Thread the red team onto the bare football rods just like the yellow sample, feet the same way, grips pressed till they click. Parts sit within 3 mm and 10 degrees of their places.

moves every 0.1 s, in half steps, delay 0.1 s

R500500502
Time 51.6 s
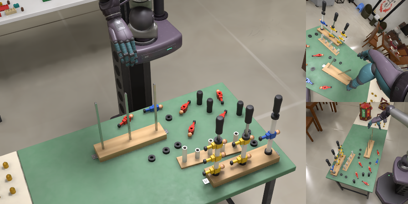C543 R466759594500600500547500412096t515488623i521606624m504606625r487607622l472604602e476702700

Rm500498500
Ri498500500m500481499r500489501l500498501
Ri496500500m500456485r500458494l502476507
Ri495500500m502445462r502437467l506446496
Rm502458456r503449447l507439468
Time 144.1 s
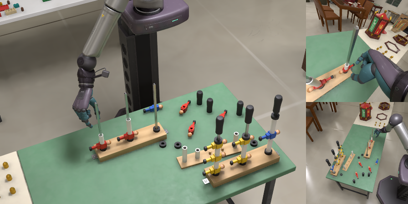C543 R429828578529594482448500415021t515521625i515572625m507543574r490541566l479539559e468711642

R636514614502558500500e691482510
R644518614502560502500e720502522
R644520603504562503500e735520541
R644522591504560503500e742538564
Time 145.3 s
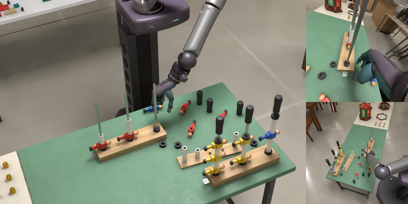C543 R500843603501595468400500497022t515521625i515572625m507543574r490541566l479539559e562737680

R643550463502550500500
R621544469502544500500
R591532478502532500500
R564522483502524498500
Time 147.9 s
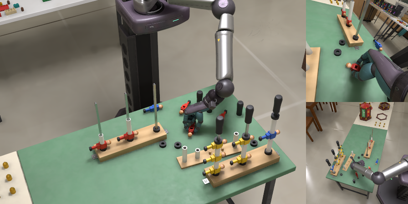C543 R527863595490595471405500531008t515530625i515565626m507543574r490541566l479539559e563766678

Rt501517494i502483494m500500497r500500497
Rm500500497l501500497
Rt502517495m500500497r500500497
Ri503484495m500500497r500500497l501500498
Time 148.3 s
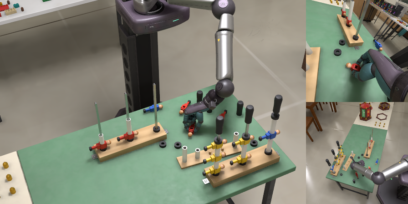C543 R527863595490595471405500531007t515531624i515563625m507543571r490541563l479539557e563766678

Rm500500497l500500498
Rm500500497r499500497l500500498
R496498499
R494498499m500500497r500501497l500501498
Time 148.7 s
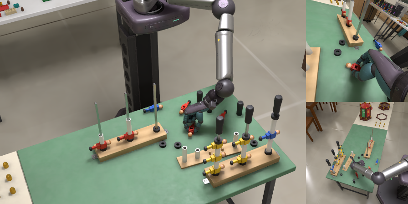C543 R527863595490595471405500531007t515532624i516563625m507543568r490541560l479539555e563766678

hold
Rt502517494m500500497r500501498l500501498
hold
hold
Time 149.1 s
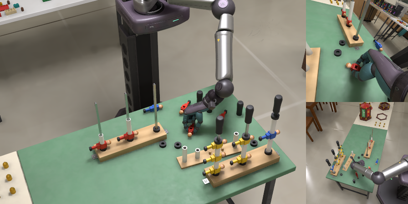C543 R526863595490595471405500531007t515532624i516563625m507544565r490541557l479541552e563766678

R496466497500498500500i502483494m500501499r500501499l500501499
R492428490500494500500
R477388471498482500500
R462366452500470500500
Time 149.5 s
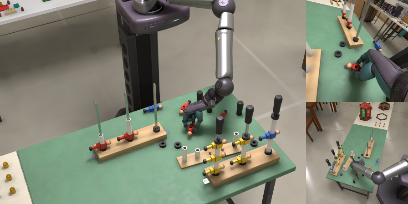C543 R526858594491595471405500530007t515532624i515563625m507544563r490542556l478542551e564763678

R449352436500460500500
R444346427500454500500
R441346424500452500500
R441346424500452500500
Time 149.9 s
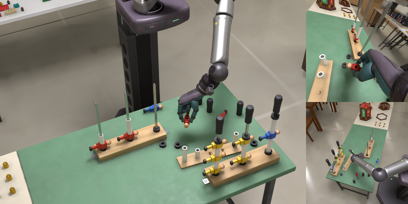C543 R520836585497595469401500511007t515532624i515563625m507544563r490542556l478542551e563747678

R441346424500452500500
R439346424498450500500
R430348424498446502500
R419354428498442502500
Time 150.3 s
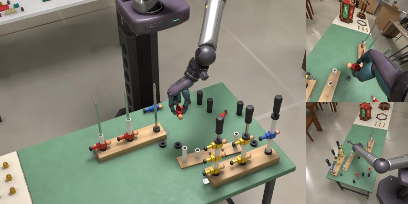C543 R511812572506595470401501484007t515532624i515563625m507544563r490542556l478542551e555727673

R400370437500430500500
R379390448500422500500
R376418465498422500500e301362466
R382444479496428499500e301392476
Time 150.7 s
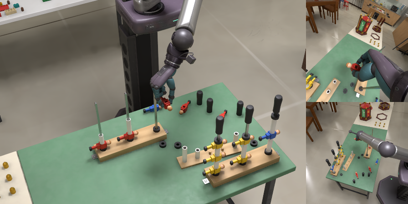C543 R498791562516595475414501450007t515532624i515563625m507544563r490542556l478542551e535704667

R394464491496434499500e306422483
R397478496498438502500e305444487
R398486500498438502500e310464492
R398490502498440502500e323482492
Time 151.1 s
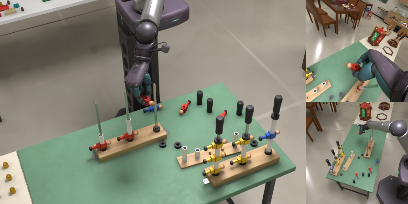C543 R480784559525595482439501421007t515532624i515563625m507545563r490542556l478542551e504689664

R398496504498438500500e337500493
R387498506498432500500
R371500507498422498500
R357500506498416498500
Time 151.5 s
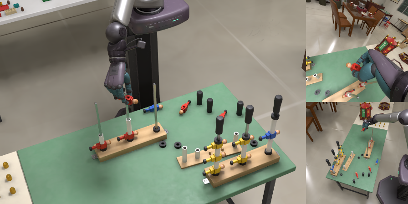C543 R464784559529595492469501405007t515532624i515563625m507545563r490542556l478542551e477687662

R354502508498414498500
R364504510498420498500
R384504509498432500500
R413502511498446500500
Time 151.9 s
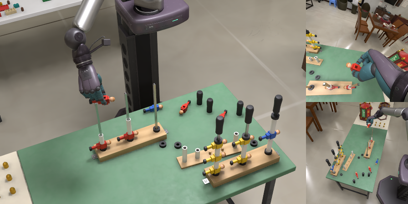C543 R442784560531595505514501401007t515532624i515563625m507545563r490542556l478542551e453698657

R439502509498462500500
R464500508500476500500
hold
hold
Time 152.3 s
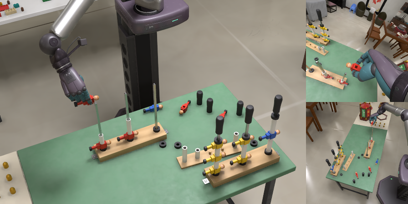C543 R429784561528595512539500408007t515532624i515563625m507545563r490542556l478542551e442710653

R499498504
hold
hold
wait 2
R503498505
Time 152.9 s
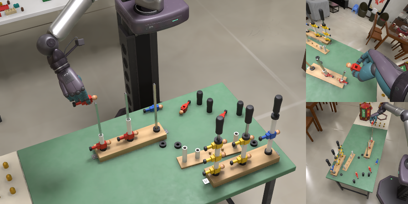C543 R428784562528595513540500409007t515532624i515563625m507545563r490542556l478542551e442711653

R505498505
hold
hold
hold
hold
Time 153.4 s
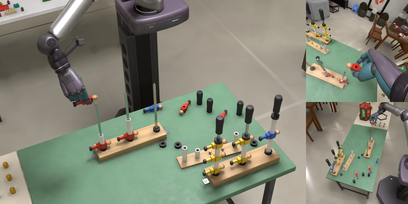C543 R429784562528595513540500409007t515532624i515563625m507545563r490542556l478542551e442711653

R513500519
R525502533
R531508540
R528514536
R518520524
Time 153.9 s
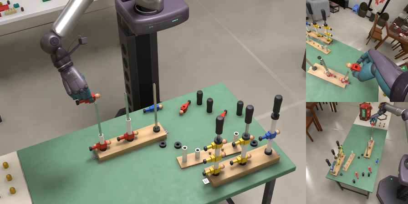C543 R432785565528595513540500409007t515532624i515563625m507545563r490542556l478542551e443707655

R510522514
R505522507
R503520505
R501520504
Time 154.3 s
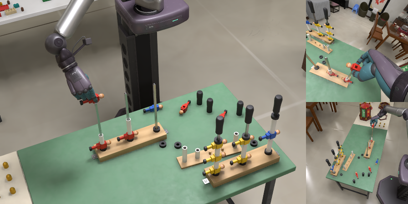C543 R434789568528595513540500408007t515532624i515563625m507544563r490542556l478542551e443705657

R501526504
R500548502
R502578502
R502614502
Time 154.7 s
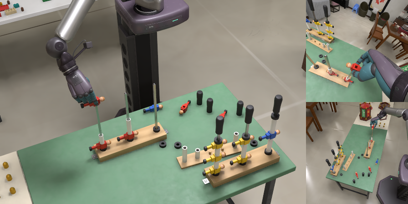C543 R434793568528595513540500409007t515532624i515563625m507545563r490542556l478542551e442707656

R502642502
R501658504e472586464
R501656504e474592465
R501632504e479582472
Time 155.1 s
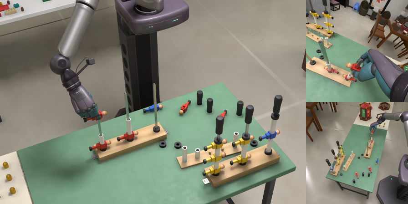C543 R434814568528595513541500409007t516532624i515563625m507544563r490542556l478542551e438718651

R501600504t501512496i502487496e484566479
R500562502t500504499i500496499
R500534502t500499500i500501500
R500514502t500497500i500503500
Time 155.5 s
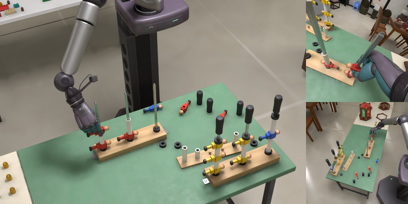C543 R434833568529595513541500409008t515531624i515563625m507544563r490542556l478542551e435729647

Rt500495500i500505500
Rt500491500i500508500m500499505r500500503l500498504
Rt500493500i500506500m500499506r500499504l500499503
Rt500496500i500503500m499500506r500498507l501498506
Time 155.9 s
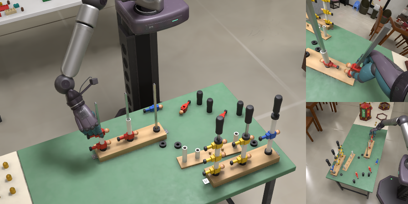C543 R434835568528595513540500409016t515526624i515569625m507544564r490542557l478541552e435731647

Rm499500506
R502478502t500501500i500499500m500500505r500500504l500500503
R502444502m500499503r500500502l500500502
R502400502m500500502r500500502l500500502
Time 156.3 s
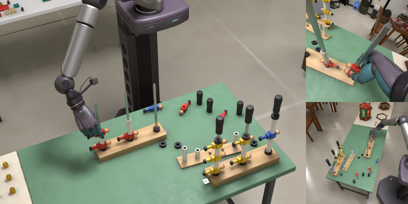C543 R434834568528595513540500409021t515522624i515572625m506543572r490540564l479539557e435730647

R501364504i500499500
R501338504
R502326502
R514334501500506498500
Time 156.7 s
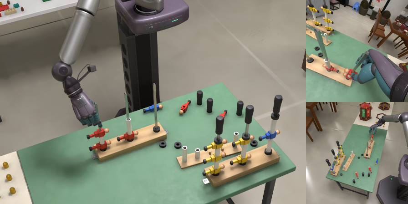C543 R434816568528595512540500408019t515523624i515571625m506543574r490540565l479539559e438718651

R537356499500516498500
R574404493501530496500
R614466488501546496500
R643518483501558496500e585440511
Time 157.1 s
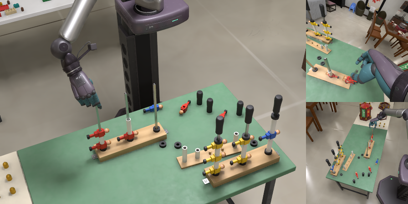C543 R438792567530595510533500406019t515523624i515571625m506543574r490540566l479539559e445703657

R658548482501564496500e589454500
R662558483501568496500
R661562485501568496500
R661564487499568496500
